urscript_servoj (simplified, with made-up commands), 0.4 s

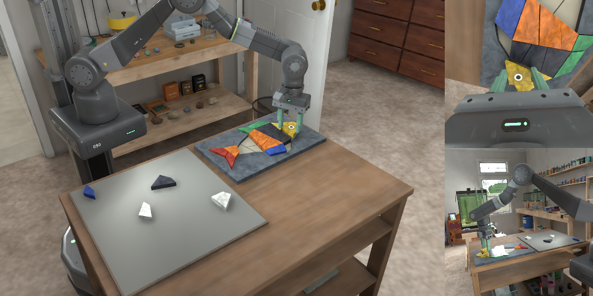R joints -45 63 50 0 67 -63, 582 434 49, 0 0 -100, -95 -31 0, 51. Torso joints 483. Base. Camera 1300 -426 719, -65 52 -56, 64 77 -3
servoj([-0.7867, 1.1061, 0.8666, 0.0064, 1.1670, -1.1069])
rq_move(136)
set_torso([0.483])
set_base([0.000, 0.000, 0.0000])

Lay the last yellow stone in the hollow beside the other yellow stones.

servoj([-0.7905, 1.1100, 0.8819, 0.0066, 1.1476, -1.1031])
rq_move(159)
